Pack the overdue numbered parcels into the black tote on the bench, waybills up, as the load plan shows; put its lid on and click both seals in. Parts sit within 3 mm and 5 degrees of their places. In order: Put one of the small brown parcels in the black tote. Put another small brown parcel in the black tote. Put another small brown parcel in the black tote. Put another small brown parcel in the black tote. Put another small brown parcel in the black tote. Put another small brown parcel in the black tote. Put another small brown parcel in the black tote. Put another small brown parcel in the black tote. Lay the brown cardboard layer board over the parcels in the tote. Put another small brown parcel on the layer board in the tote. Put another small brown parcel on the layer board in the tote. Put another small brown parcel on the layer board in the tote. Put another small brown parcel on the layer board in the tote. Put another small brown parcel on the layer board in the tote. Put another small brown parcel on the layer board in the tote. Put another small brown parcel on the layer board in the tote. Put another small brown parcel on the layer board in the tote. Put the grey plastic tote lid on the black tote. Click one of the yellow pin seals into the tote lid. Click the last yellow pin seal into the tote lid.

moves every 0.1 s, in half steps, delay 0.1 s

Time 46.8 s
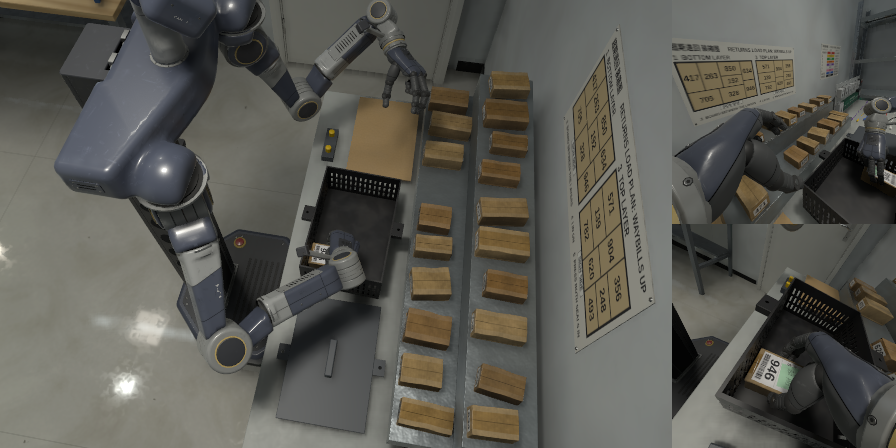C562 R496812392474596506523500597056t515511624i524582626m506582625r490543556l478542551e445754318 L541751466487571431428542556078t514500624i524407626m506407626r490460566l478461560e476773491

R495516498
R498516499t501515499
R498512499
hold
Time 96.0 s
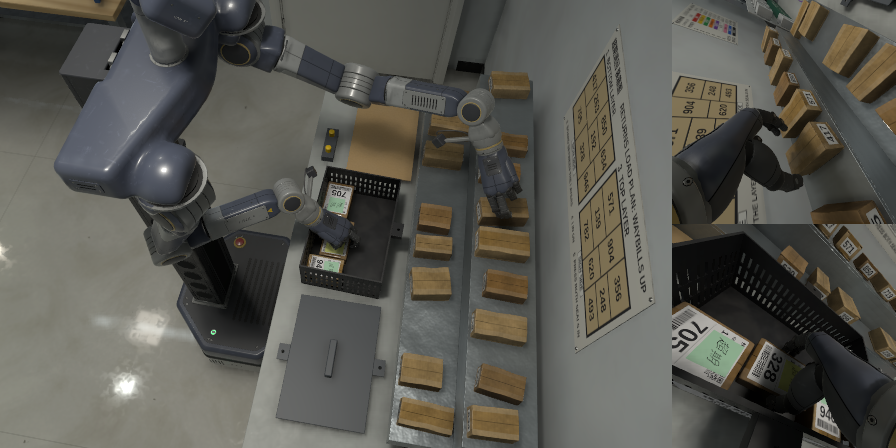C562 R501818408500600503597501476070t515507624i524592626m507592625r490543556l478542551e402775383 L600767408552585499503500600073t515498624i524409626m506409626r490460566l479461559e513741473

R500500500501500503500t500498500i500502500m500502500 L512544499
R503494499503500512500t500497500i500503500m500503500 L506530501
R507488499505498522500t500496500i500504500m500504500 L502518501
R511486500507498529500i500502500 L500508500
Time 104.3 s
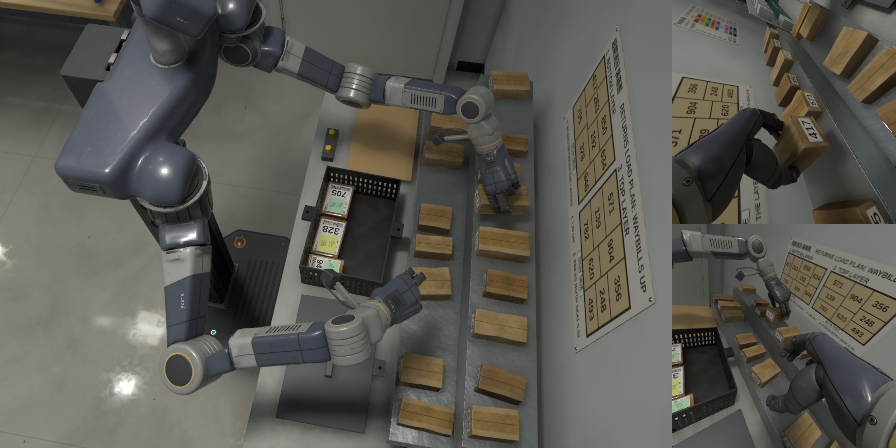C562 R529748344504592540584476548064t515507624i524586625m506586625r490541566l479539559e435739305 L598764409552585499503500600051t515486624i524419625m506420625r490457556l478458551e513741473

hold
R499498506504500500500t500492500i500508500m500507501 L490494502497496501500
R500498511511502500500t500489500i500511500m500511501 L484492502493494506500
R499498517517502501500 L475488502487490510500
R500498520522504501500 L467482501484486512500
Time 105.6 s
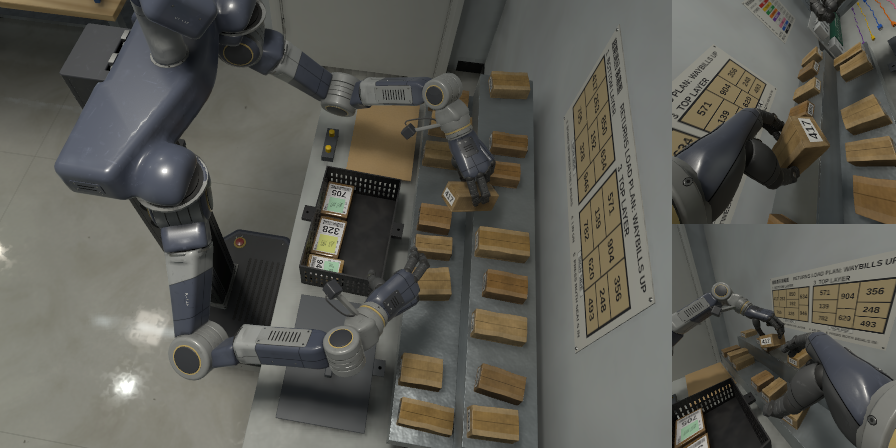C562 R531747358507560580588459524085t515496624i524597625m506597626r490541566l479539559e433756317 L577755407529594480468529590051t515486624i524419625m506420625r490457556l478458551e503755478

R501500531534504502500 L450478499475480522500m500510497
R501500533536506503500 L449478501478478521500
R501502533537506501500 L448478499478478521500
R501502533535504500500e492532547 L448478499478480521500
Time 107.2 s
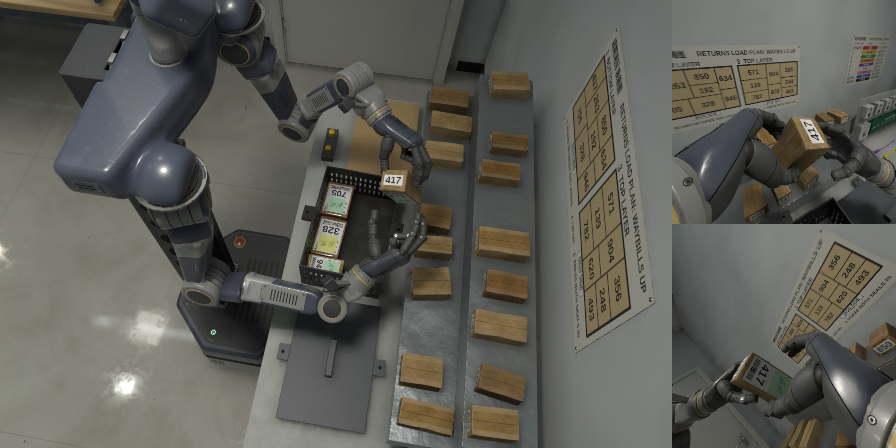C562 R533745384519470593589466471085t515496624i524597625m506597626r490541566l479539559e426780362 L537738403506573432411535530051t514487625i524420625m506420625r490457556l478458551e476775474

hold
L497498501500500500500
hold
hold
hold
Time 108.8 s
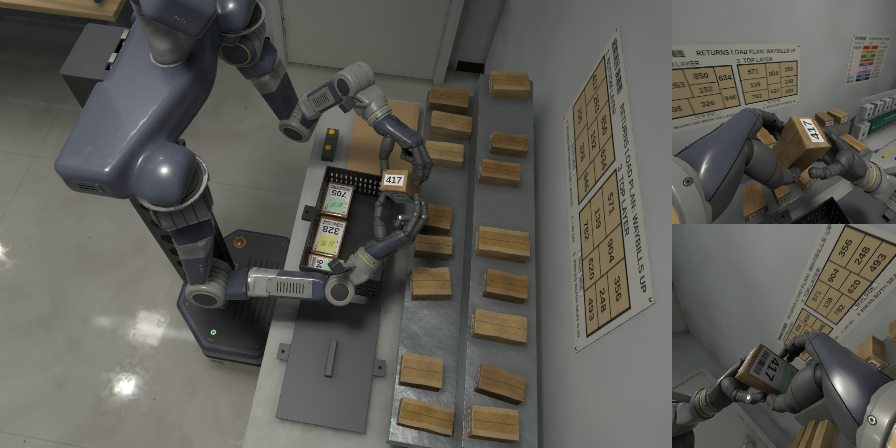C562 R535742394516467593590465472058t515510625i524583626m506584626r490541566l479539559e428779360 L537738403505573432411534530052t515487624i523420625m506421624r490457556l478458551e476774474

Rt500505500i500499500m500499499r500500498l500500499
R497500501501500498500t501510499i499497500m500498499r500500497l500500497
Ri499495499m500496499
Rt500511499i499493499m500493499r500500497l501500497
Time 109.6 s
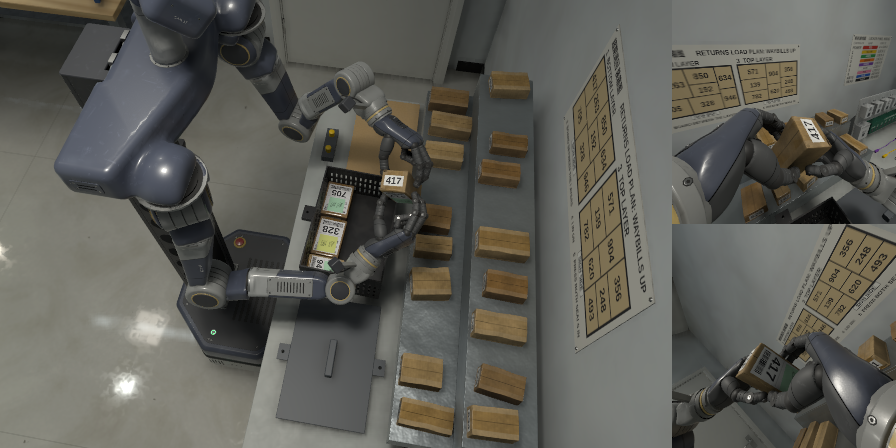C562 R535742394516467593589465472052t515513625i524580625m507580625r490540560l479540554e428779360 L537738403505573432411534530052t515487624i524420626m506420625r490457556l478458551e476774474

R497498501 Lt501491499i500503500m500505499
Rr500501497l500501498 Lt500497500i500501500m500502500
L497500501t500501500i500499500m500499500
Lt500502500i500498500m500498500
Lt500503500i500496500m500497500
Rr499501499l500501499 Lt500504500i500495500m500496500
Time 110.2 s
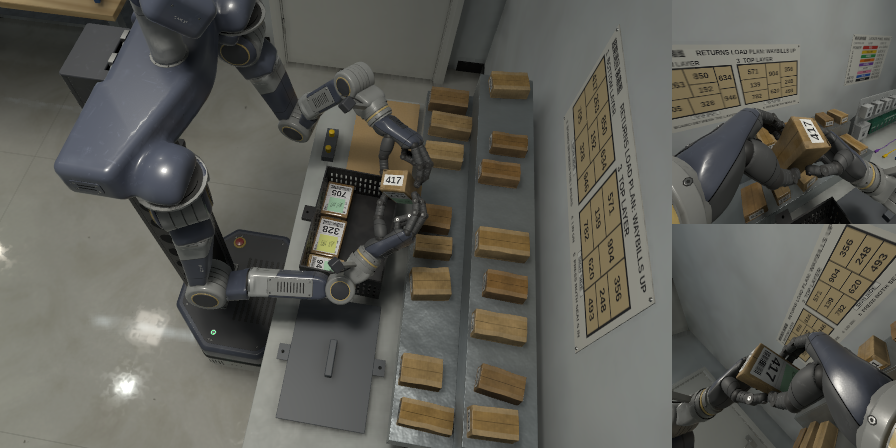C562 R535742394516467593589465472052t515513625i524580625m507580625r490541557l479541552e428779360 L537738403505573432411534530055t515489624i524419626m506419625r490457556l478458551e476774474

Lt500511500i500489500m500489500r500502504l501502502
Lt500511500i500489500m500488500l500501503
Lr500502507l501502506
Rt502512498r500501500 Lr500500504l500501503
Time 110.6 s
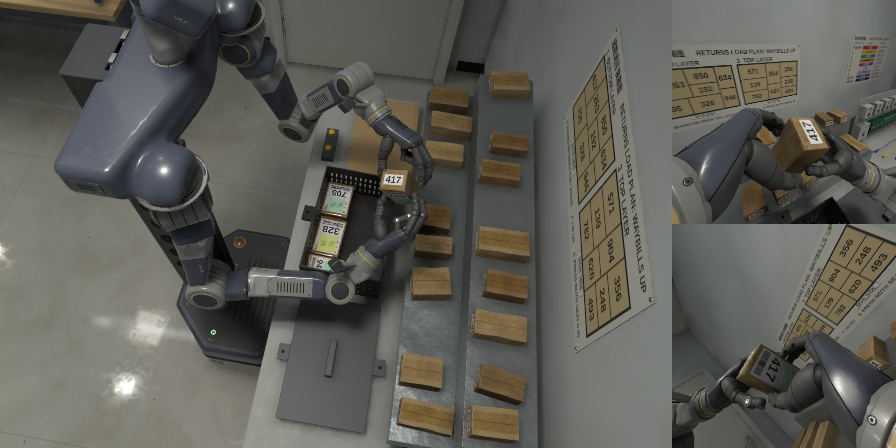C562 R535742394516467593589465472052t514513625i524580625m507580625r490542556l478542551e428779360 L537738403505573432411534530075t515498624i524408626m506408625r490459559l478459553e476774474

L498496504r500500504l501502503
L499486522l500501503
L503476543r500500502
R496498498 L506466560r500500502
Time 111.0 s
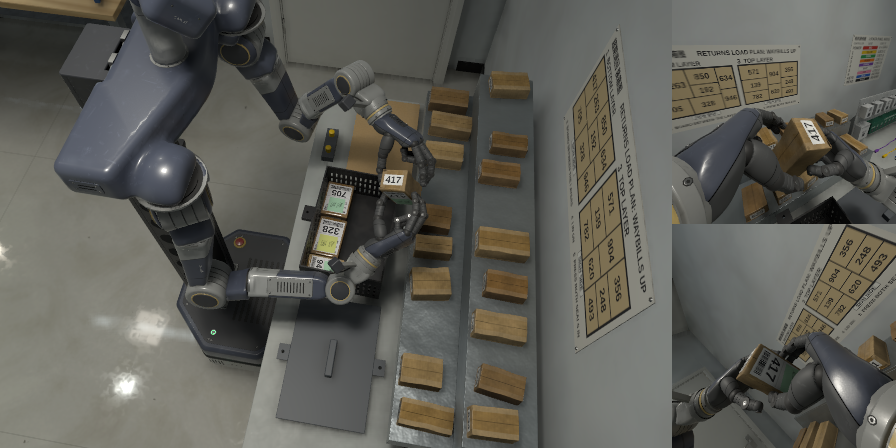C562 R535742394516467593589465472052t515513624i524580625m507580625r490543556l478542551e428779360 L537737405505573432411534530082t515502624i524405626m506405625r490459564l479461557e477774474

R496502498498500499500 L508464569501500498500
R494508504487494494500 L522486573509508491500r500501501
R492514512474488490500 L535512573515516485500l500500501
R494518519468486488500 L544528572518518480500
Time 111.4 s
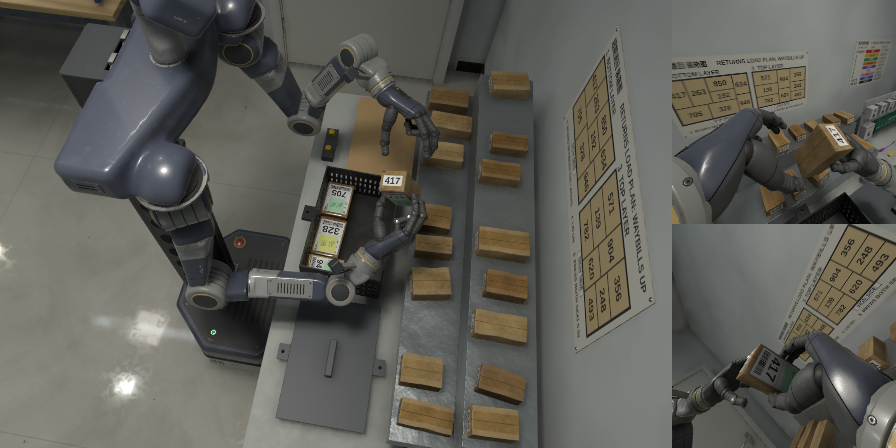C562 R535743394514470594589462475052t515513624i524580625m507580625r490543556l478542551e429779358 L540731419506574434413536532082t515502624i524405626m506405625r490459566l478461559e481772478

R494520519469488486500 L547534571520520476500
R493518521469488486500 L548538570521520477500
R493516521467486485500 L546538569521520477500
R490516522467486485500t503513499m499495499e530478452 L545538571521520477500
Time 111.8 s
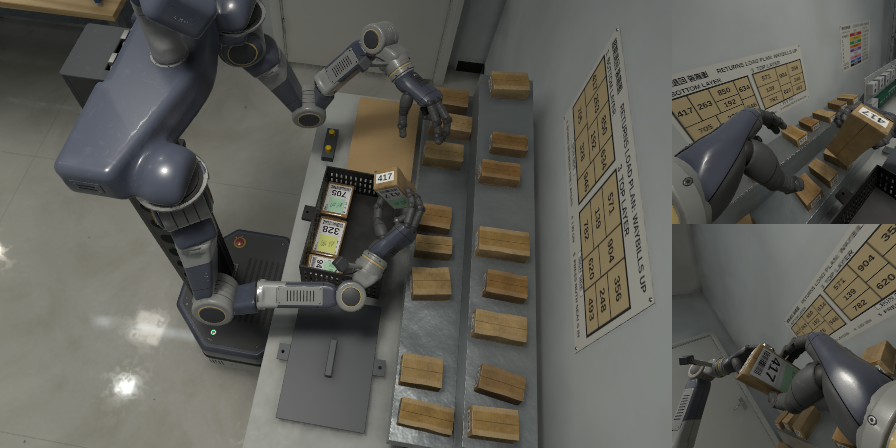C562 R534749398503492600586450494052t515513624i524580625m507580625r490543556l478542551e434776349 L551739435510582444425543550082t515502624i524405626m506405625r490460566l478461560e482771484

R493518521468486488500 L547536571521520477500
R493518521468486488500 L548536570522520475500
R492516523469488486500 L546538569522520475500
R491516525467488485500 L541538569521520477500
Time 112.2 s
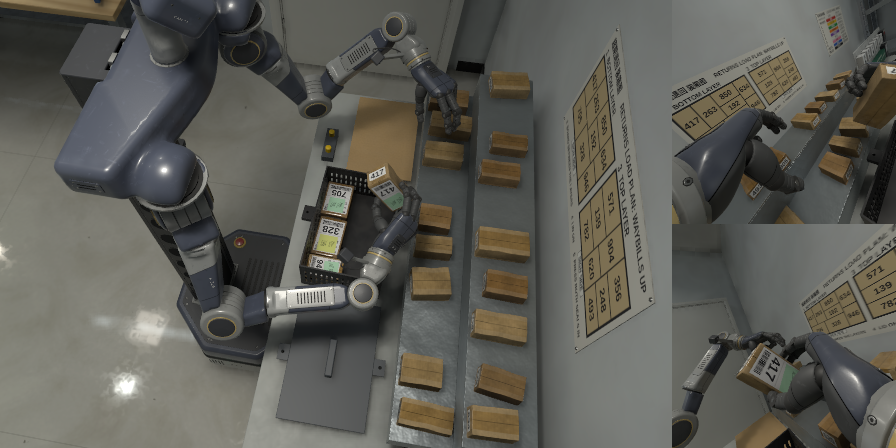C562 R532754403492517598580443517052t516513624i524580625m506579625r490543556l478542551e441772339 L562748451517588456442545568082t515502624i524405626m506405625r490460566l478461560e485768490

R489516524466486487500 L538538572521520477500
R490518522468486488500 L531538573522520475500
R492518523469486486500t500513499e533472471 L522538573522520475500
R491518525469486486500e535470472 L512538576521520477500
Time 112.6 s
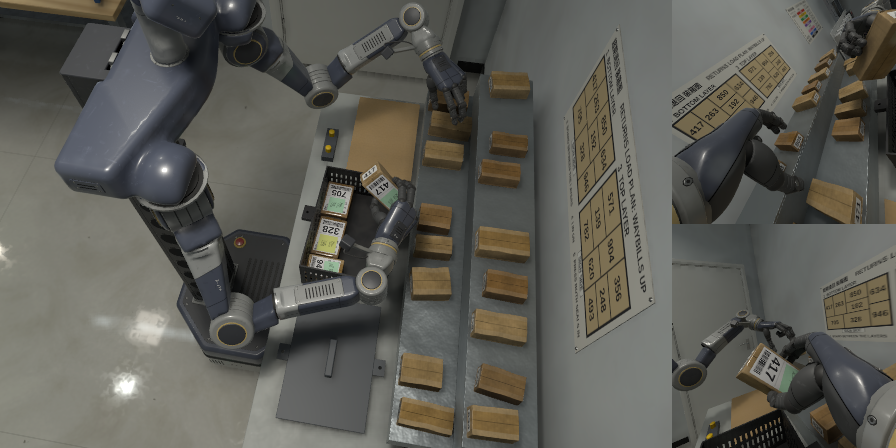C562 R530759408486542590571442539052t516513624i524580625m506579625r490543556l478542551e447767334 L571757468527590467461542582082t515502624i524405626m506405625r490460566l478461560e489764496

R491516525469488486500e535470476 L505538577521520477500
R489516524469488486500 L502538578522520475500
R489518524469486486500 L502538578522520475500
R492518523468488488500 L502538578521520477500
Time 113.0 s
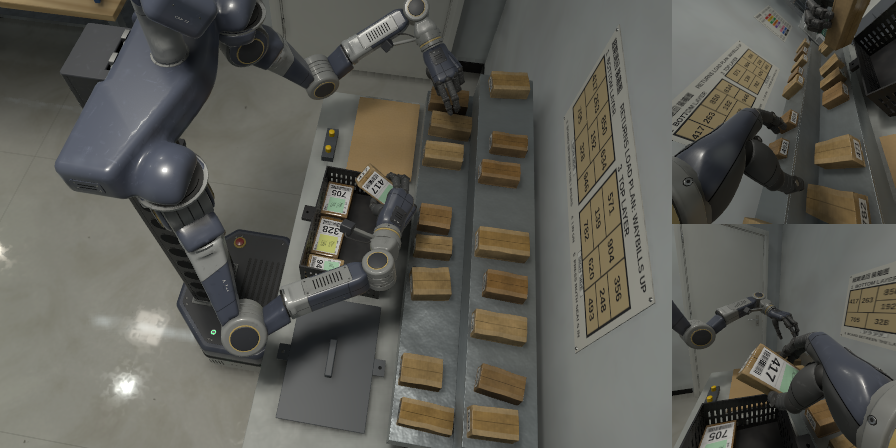C562 R529764413483563575560446559052t515513624i524580625m506580625r490543556l478542551e454761328 L573765485538589476481533593082t515502624i524405626m506405625r490460566l478461560e488762502

R491518525466488487500 L502540578521520477500e495484535
R489518524467486485500 L502540578521520477500
R489520526469486486500 L502538578521520477500
R489518526469488486500 L502542573521518477500
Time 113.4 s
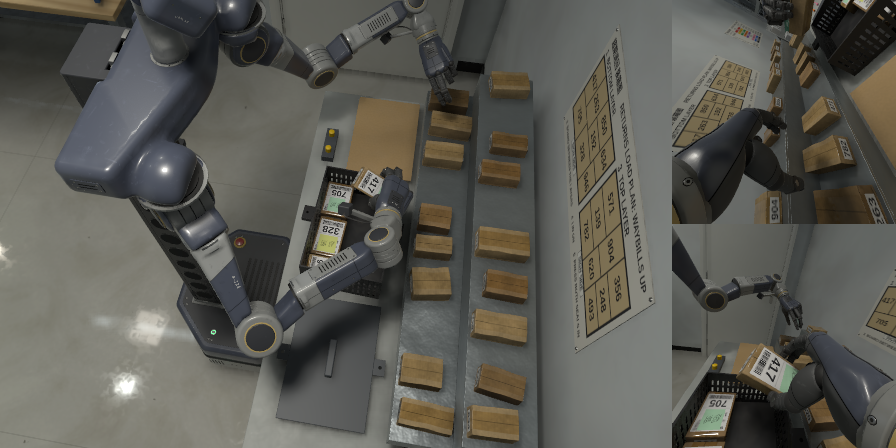C562 R527770417484582555548458577052t515513624i524580625m506580625r490543556l478542551e462753326 L575774502551585483500519598082t515502624i524405626m506405625r490460566l478461560e487759509

R489518524469488486500e547456497 L507546567521516479500
R489520524469486486500 L516552553516514483500
R489520526469486486500 L520554538512512488500
R489520526468486488500 L514536517508506493500
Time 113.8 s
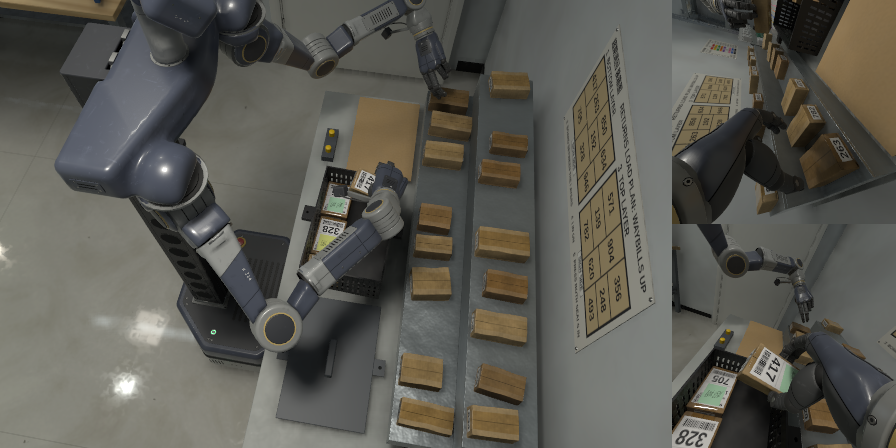C562 R525775422488594533536473589052t515513624i524580625m506580625r490543556l478542551e472745325 L577785517561578488515504599082t515502624i524405626m506405625r490460566l478461560e488755514

R489522524468488488500
R490528522471488487500
R490536517476490489500
R494552513484494493500e520496524
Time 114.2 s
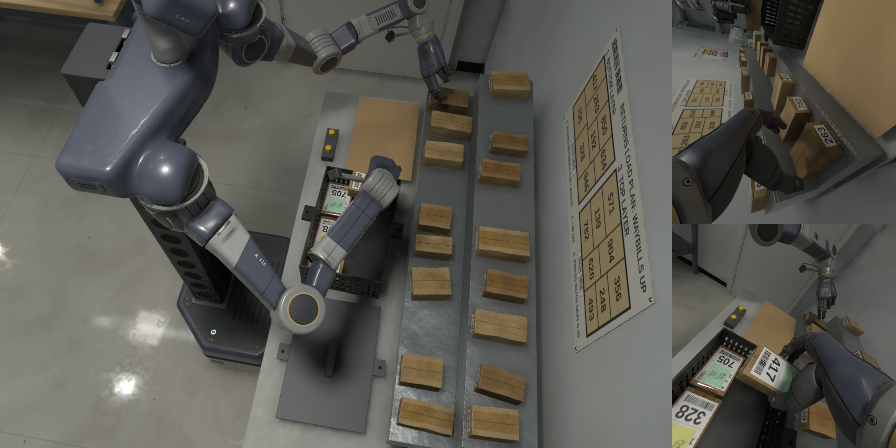C562 R524781427496600509525493597052t515513624i524580625m506580625r490543556l478542551e482737330 L580789520563577488518500598082t515502624i524405626m506405625r490460566l478461560e490753514

R501564507491496496500e508512521
R503572503e496526518
R504570502
R503546499501500498500
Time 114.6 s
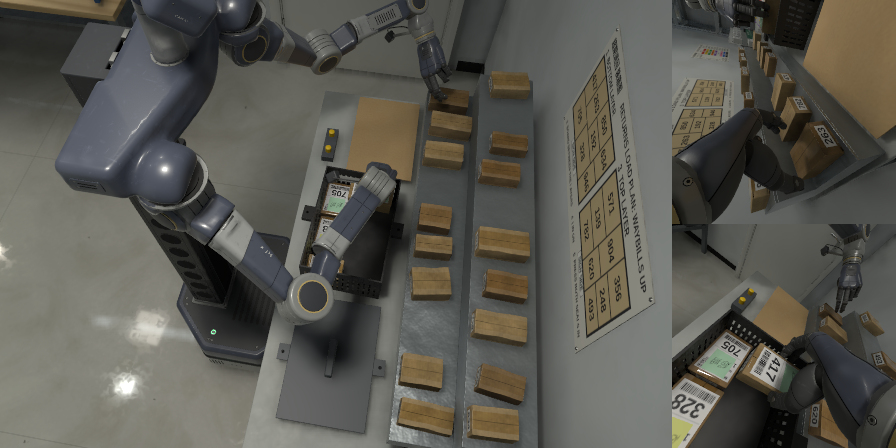C562 R524795429499600500521500598052t515513624i524580625m506580625r490543556l478542551e484739335 L579789520563577489517500598082t515502624i524405626m506405625r490460566l478461560e490753514

R498520499
R498504499
hold
hold
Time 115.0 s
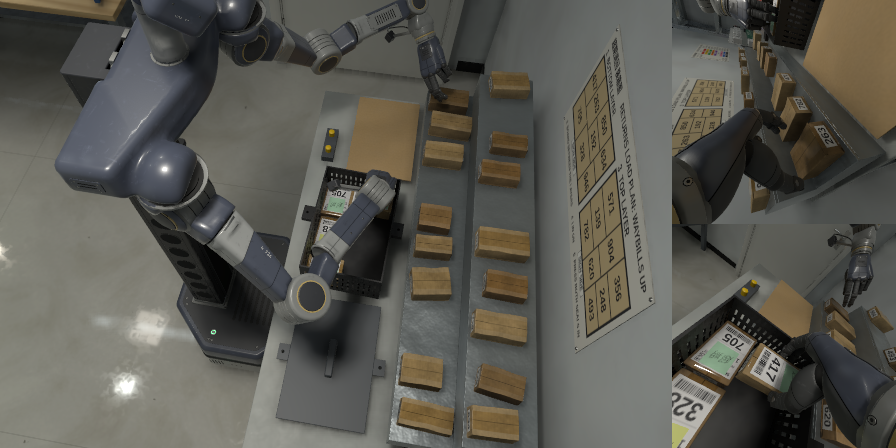C562 R525801429499600500521500598052t515513624i524580625m506580625r490543556l478542551e483742337 L579789520563577488517500598082t515502624i524405626m506405625r490460566l478461560e490753514

hold
Rm501496500
hold
R497496497 L499496497
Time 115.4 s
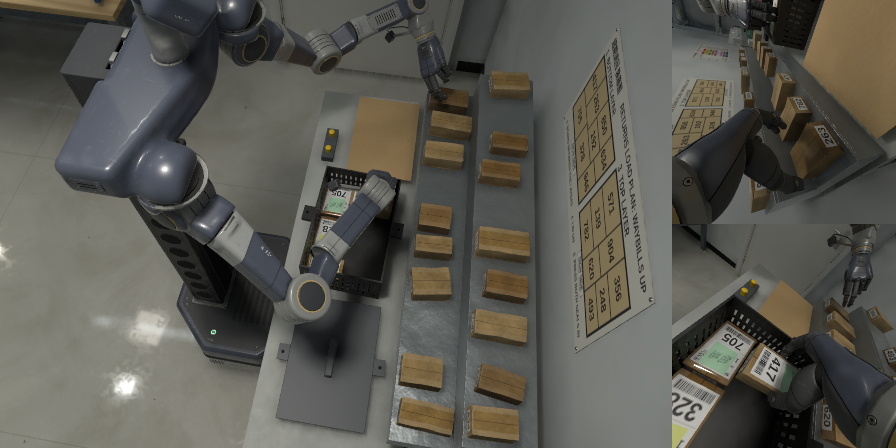C562 R525801429499600500521500598052t515513624i524580625m507580625r490543556l478542551e483742337 L579789520563577488517500598082t515502624i524405626m506405625r490460566l478461560e490753514

hold
hold
hold
R502502501500500496500t501515498i499492499m499494499
R504506502499500493500m499493499
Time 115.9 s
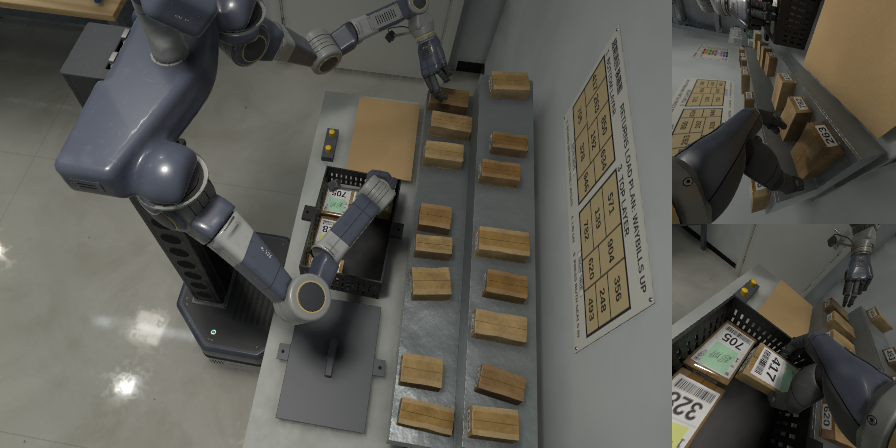C562 R525801429499600500521500598052t515513624i524580625m507580626r490543556l478542551e483742336 L580789520563577489517500598082t515502624i524405626m506405625r490460566l478461560e490753514

R502518501
R498530499i499492499
R498536499
R498536499
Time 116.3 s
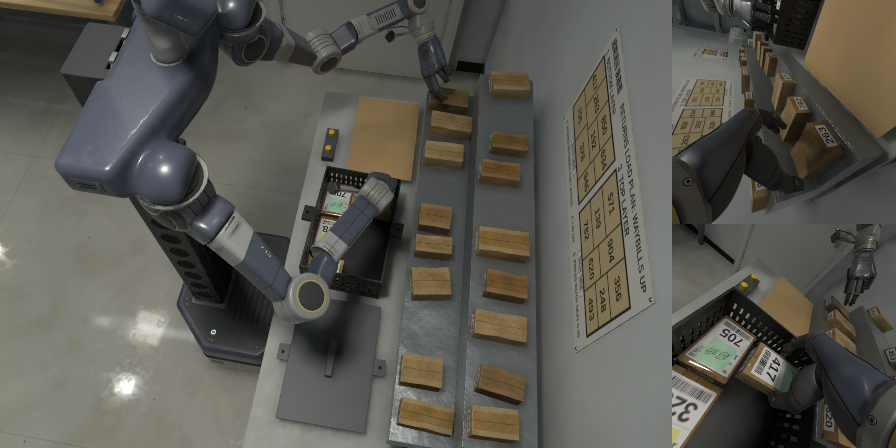C562 R526805429502600500521500598052t515513624i524580625m506580626r490543556l478542551e482744337 L580789520563577488517500598082t515502624i524405626m506405625r490460566l478461560e490753514

R496538498e499512508
R496534498
R499524497
R498514499
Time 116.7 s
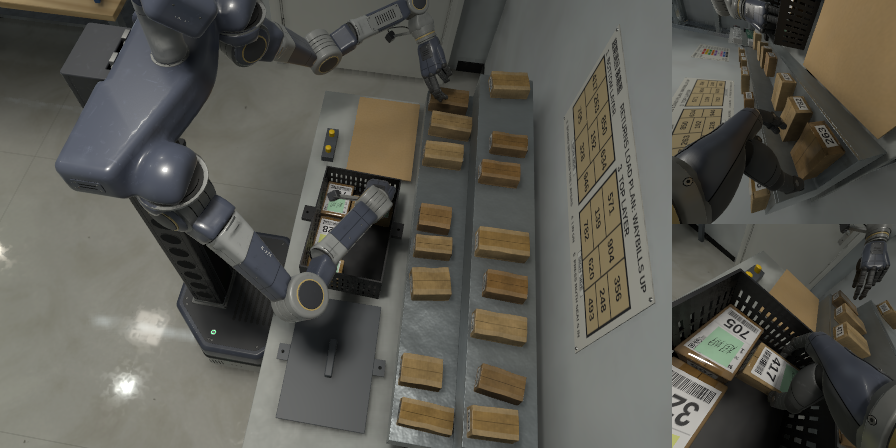C562 R526814429502600499521500598052t515513624i524580625m506580626r490543556l478542551e481747339 L580789520563577488517500598082t515502624i524405626m506405625r490460566l478461560e490753514

hold
hold
hold
Rt501511499i499494500m500495499 L503522497
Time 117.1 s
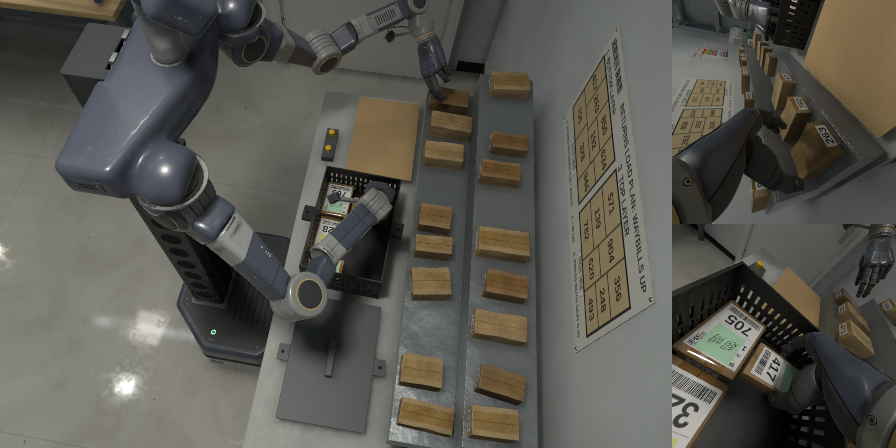C562 R526816430502600500521500598052t515513624i524580625m506580626r490543556l478542551e481748340 L580789520563577488517500598082t515502624i524405626m506405625r490460566l478461560e490753514

Rt500504500i500498500m500498500 L511544496
Rt500499500i500501500m500501500 L513548495
R497498497503500499500t500498500i500502500m500502500 L513540495
R496496494512500497500t500497500i500503500m500503500 L509528495
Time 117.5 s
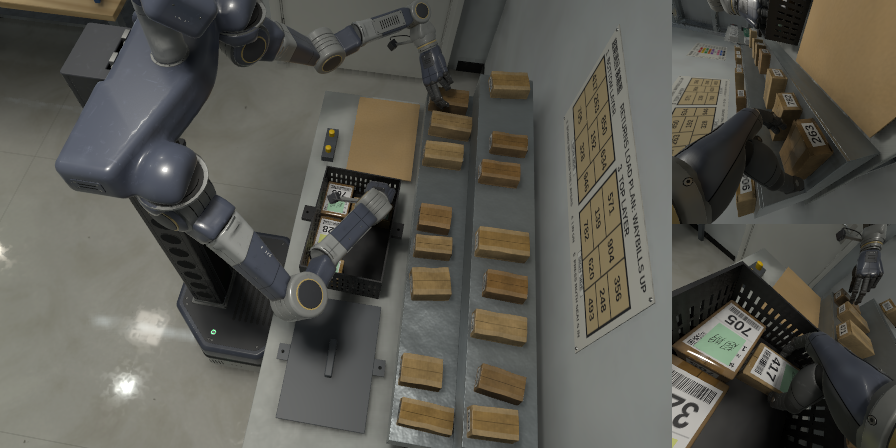C562 R526816430502600500521500598055t515512624i524581625m506581626r490543556l478542551e481748340 L582798519563577488517501598082t515502624i524405626m506405625r490460566l478461560e492752514

R496492494521500496500t500496500i500504500m500504500 L502518496
R497488492528500495500t500496500i500504500m500504500r500499502l500499504 L499506497
R495488491528500495500i500502500r500498506l500499503
R498490490528500495500t500499500m500501499r500500505l501498505
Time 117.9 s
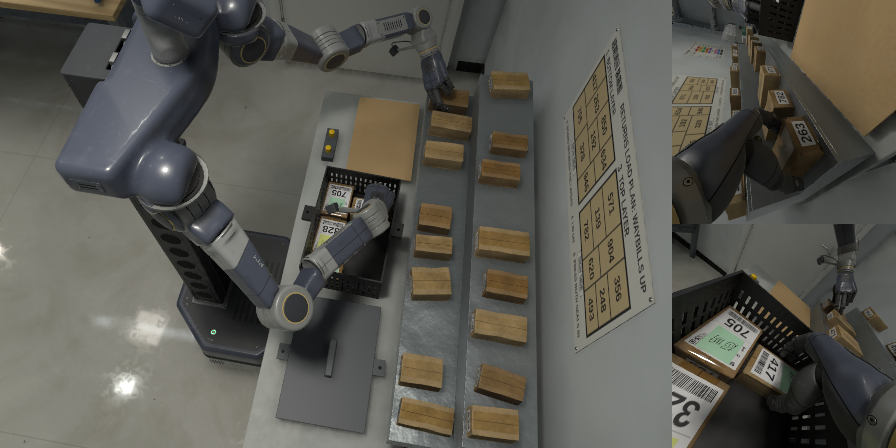C562 R526814429505599516521483596063t515508624i524586626m506586626r490542558l478541553e474753336 L584802519563577488517500598082t515502624i524405626m506405625r490460566l478461560e494750513

R498492490528500495500r500499503l500500503
R498494490527500494500r500500502l500501503
R497492492524500495500r500500502l500500503
R496494494517500497500r500500502l500500502e477516507
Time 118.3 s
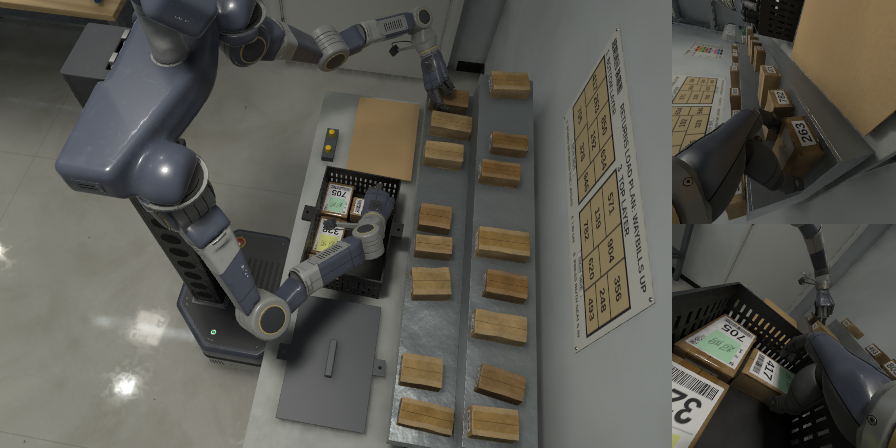C562 R526812428509593536520463591064t515507624i524586626m506586625r490541562l478541557e462762336 L584802519563577488517500598082t515502624i524405626m506405625r490460566l478461560e495749513

Rr500500502
R499500497503500499500r500500502l501499501
Rr500500502
Rr500499501
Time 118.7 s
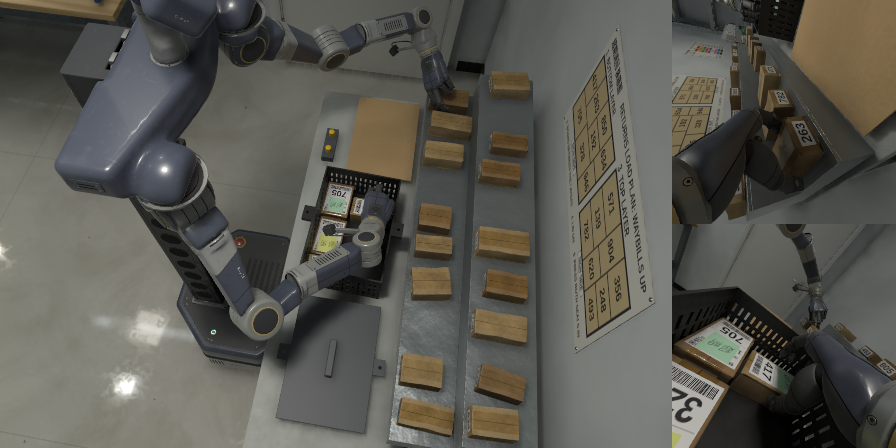C562 R526812428510590542520457588064t515507624i524586626m506586625r490541565l478540559e458764337 L584802519563577488517500598082t515502624i524405626m506405625r490460566l478461560e495749513

R496498498
Rt500505500i500496500m500496500 Lt500496500i500503499m500505500
Rt500513500i500489500m500488500 Lt500488500i500510499m500512500
Ri500488500m500488500 Lt500488500i500511500m500512500
Rt500503500i500499500m500499500 Lt500489500i500511500m500510500
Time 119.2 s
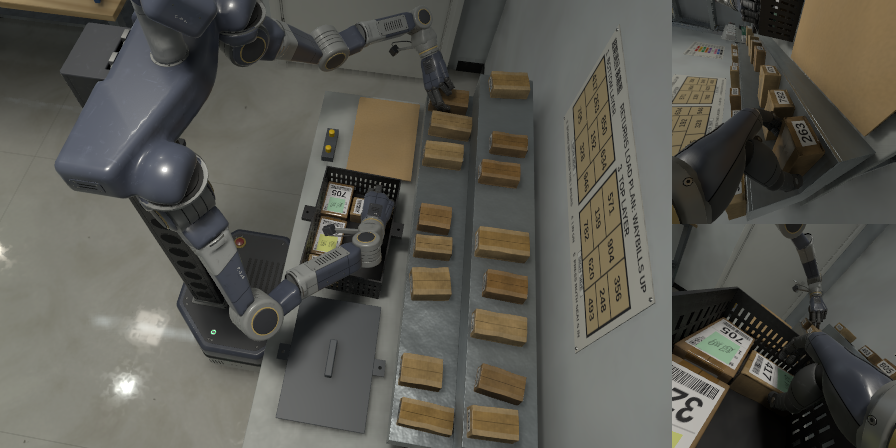C562 R526812428510590542520457588049t515514624i524579626m506578625r490540566l479539559e458764337 L584802519563577488517500598067t515494624i524412625m506413625r490460566l478461560e495749513

Rt500504500i500501500m500502500r500500498l500500499 Lt500498500i500501500m500501500l501500499
Rr500500497l500500497 Lt501492500i500502500m500502499r500500497l501499498
Rt500508499i500496499m500496499r500500497 Lt501486500i499504500m500504499l501500497
Ri500495499m500495499r500501498l501501498 Lr500500497l501500497
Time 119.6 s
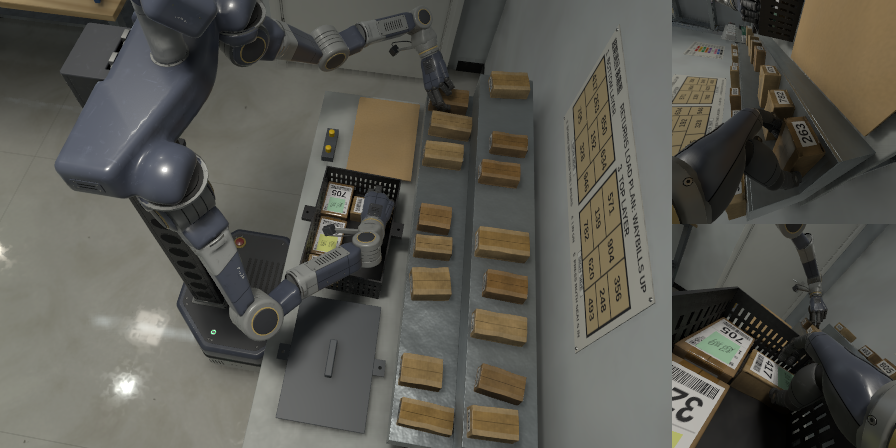C562 R526812428510590542520457588045t515518625i524578626m506578625r490540563l478539557e458764337 L584802519563577488517500598063t515493624i524414625m506414625r490460565l479461558e495749513

Rt501506499m500495500r500501498l500501498 Lt501485499i499508500m500509499r500500497l501500497
Rt501505499i500497500m500497500 Li500509500r500500497
Rm500497500l500500499 Lr500500497l500500498
Rt500496501i500500501m500500501r500499505l501499504 Lr500500497l500500498
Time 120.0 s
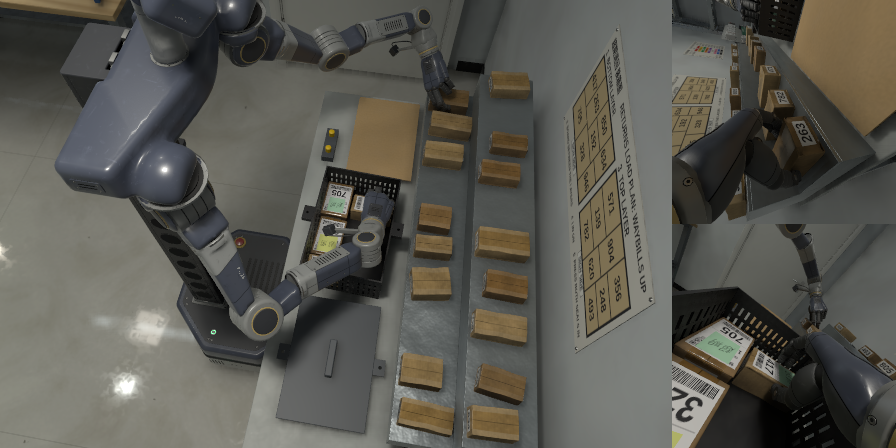C562 R526812428510590542520457588033t515524623i524572625m506573625r490541561l478540555e458764337 L584802519563577489517500598061t515492625i524415625m507415625r491460561l480461555e495749513

R497498501
R499500508t499495501r500500504 Lt500485499i499507500r500499498l500499498
R501502513t500498501
R502504516
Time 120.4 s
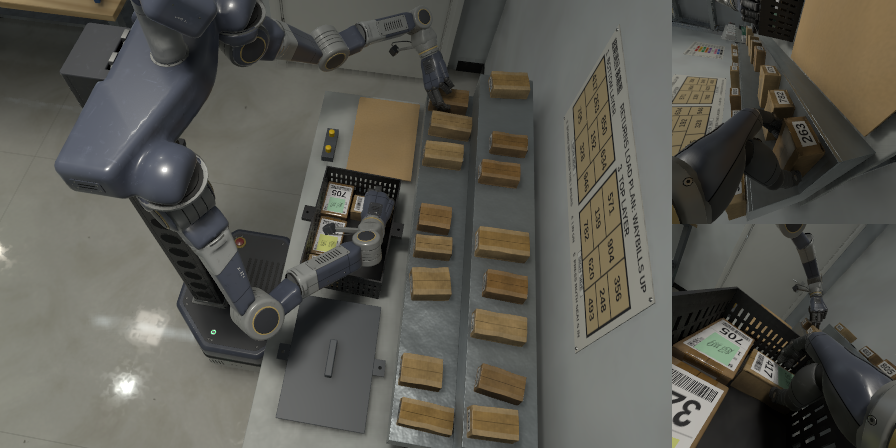C562 R526812429510590542520457588040t515518625i524573626m506573626r490540566l479539559e459764337 L584802519563577489517500598061t515492625i524415625m507415625r491460558l479460553e495749513

R503504519t500501500 Lr499499499l500499499
R503504519t500502500
R501502518t500503500
R501500513500500500500t500503500 Lm499507499r500499499l500499499
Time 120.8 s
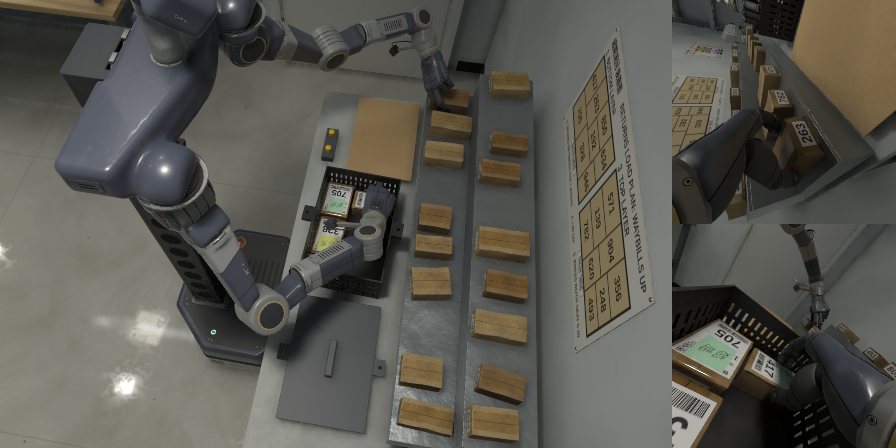C562 R527813433509591541520458588040t515518625i524573626m506573626r490540566l479539559e461764339 L584802519563577488517500598061t515492624i523415625m507415625r490459557l479459552e495749513

R499500508t500503499
Rt500503499
Lt501485499r500498499
R498498499
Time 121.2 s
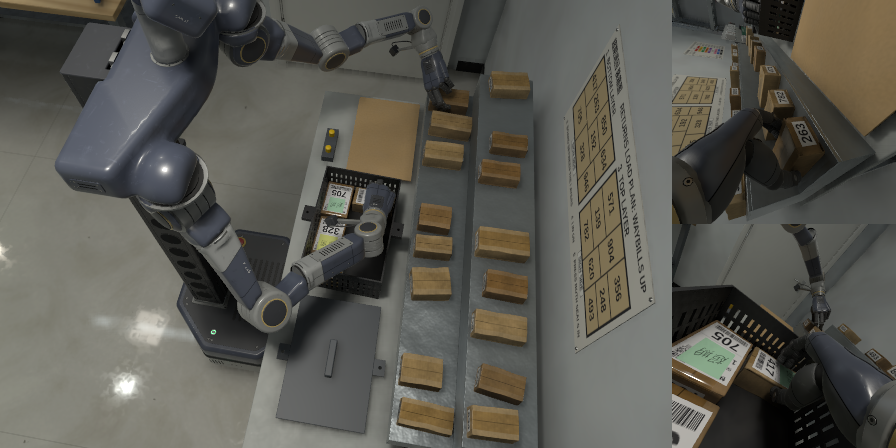C562 R527813435509591541520458588038t515520624i524573626m506573626r490540566l479539559e462764341 L584802519563577488517500598061t515492624i523415625m506415625r490458556l478458551e495749513

hold
R499498497 L496494498
R497494492 L494482499
R495484487 L492464499
R492460488t500499500e505484478 L484444486497500503500
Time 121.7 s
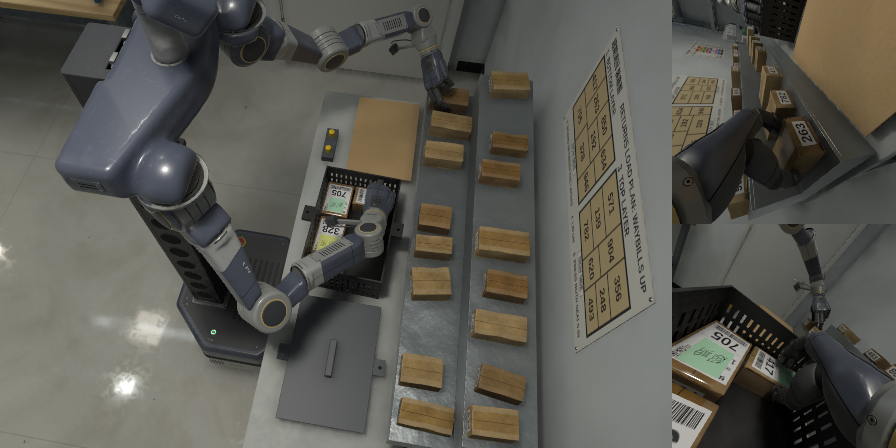C562 R527812434509591541520458588037t515521624i524573626m506573626r490540566l479539559e462764340 L583800519563577489517500598061t515492625i523415625m506415625r490457556l478458551e494750513

R493436490e511474470 L475434478495498506500
R493426490e514472469 L480454482
R493426490e512474473 L490480487497498503500
R497428488505502502500e506478476 L491480467491494511500
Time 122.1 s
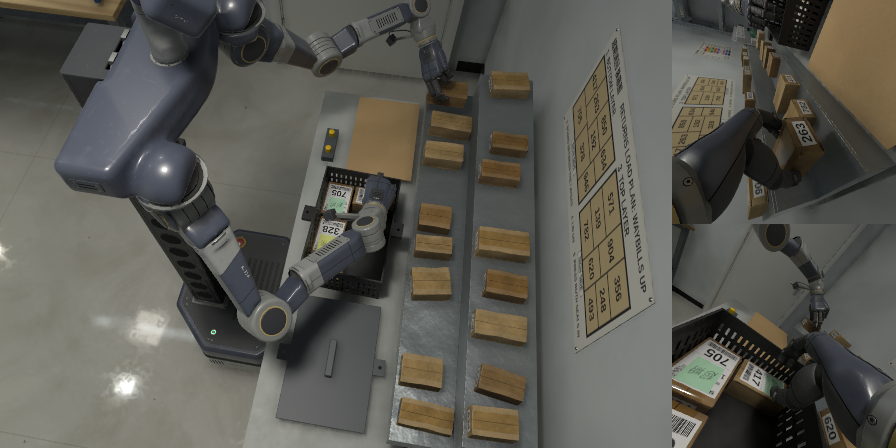C562 R526799432510591541520458588038t515520624i524573626m506573626r490540566l479539559e463760334 L580790516561578487516503599061t515492625i523415625m506415625r490457556l478458551e490754513

R502436481509506504500e498486479 L487468446486492518500
R500460485 L488474458491496511500t499485499
L494488484497498503500
L496496498
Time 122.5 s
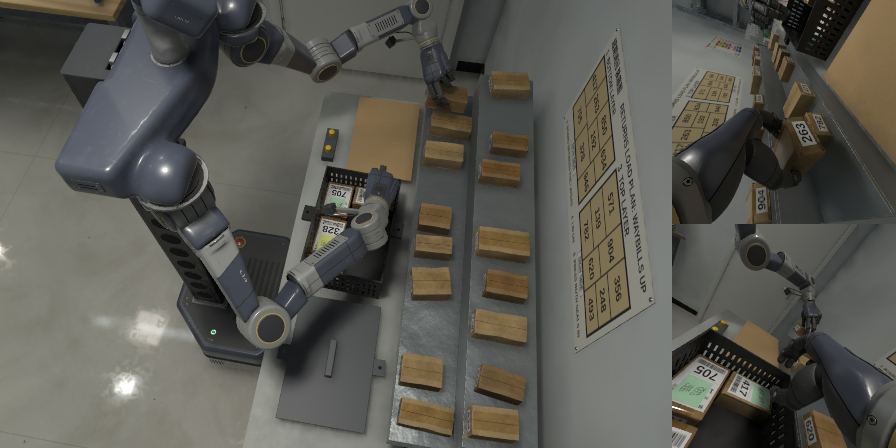C562 R526788429509589545523455586038t515520624i524573626m506573626r490540566l479539559e463757330 L578785508554582484512511599061t515492624i523415625m506415625r490457556l478458551e490756510

L497498501500500500500
hold
hold
hold
R498500499
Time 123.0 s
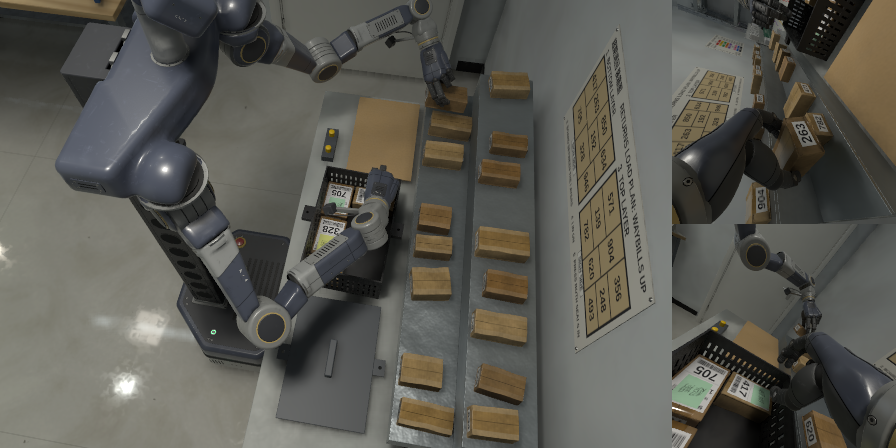C562 R527788429509589545523455586038t515520624i524573626m506573626r490540566l479539559e463757330 L578785508554582484511512599061t514492624i523415625m506415625r490457556l478458551e490756510

R498500499
hold
hold
R503484484511508505500t500492500i500508500m500508500 L494486460491494511500
R510470467522514510500t500484500i500517500m500517500 L489476423480488524500
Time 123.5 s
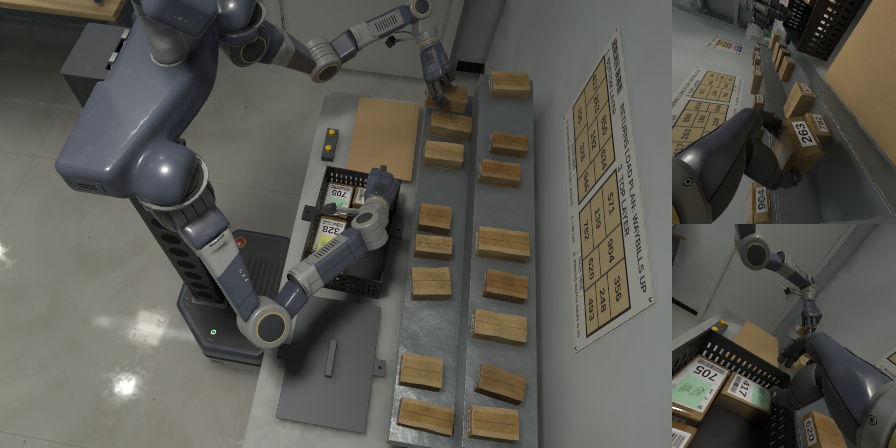C562 R527788429509589545523455586038t515520624i524573626m506573626r490540566l479539559e463757330 L578785508554582484511512599061t514492624i523415625m506415625r490457556l478458551e490756510

R514468458526518510500t500477500i500523500m500524500 L485472406478486530500
R515476456528518510500t500479500i500520500m500521500 L486470408479486528500e501514474
R516478459527518512500i500512499 L487470411479488528500
R518478460527520512500m500505499 L486472413477488527500
